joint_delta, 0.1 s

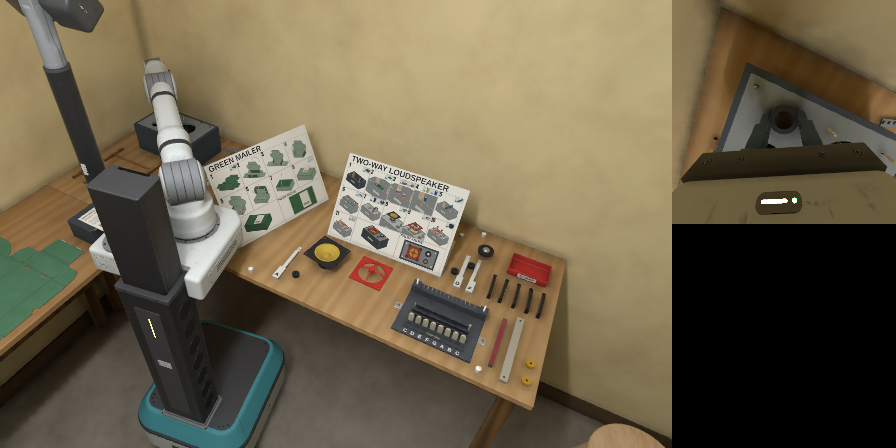R joints -39 73 37 -4 59 22, 685 485 934, 17 6 -98, 33 -95 0, 38. Torso joints 599. Base. Camera -832 -686 2012, 71 19 -68, 31 -95 5

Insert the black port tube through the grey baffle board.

R500506493499503500530 B500500500
